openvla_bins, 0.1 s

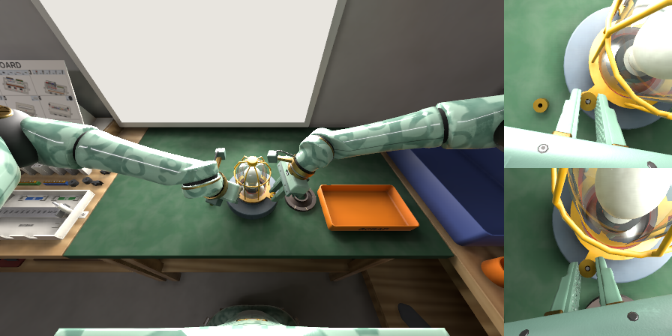R 72 84 533, -42 63 65, -13 -75 64, 20. L -71 81 536, 16 29 94, 92 29 -25, 19. Base. Head 0 49. Camera 525, 0 -66 -75

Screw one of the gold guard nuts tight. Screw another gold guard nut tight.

128 129 127 128 147 150 0 128 128 128 128 148 150 0 128 128 128 128 128
